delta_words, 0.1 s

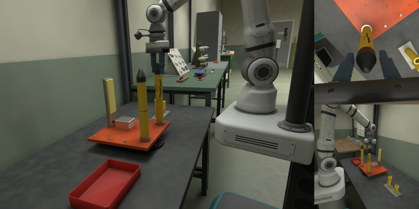R 0 95 855, -1 100 -1, -60 0 80, 44. Camera 409, -1 28 96, 100 4 0

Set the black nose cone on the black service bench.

R right 0 close 40
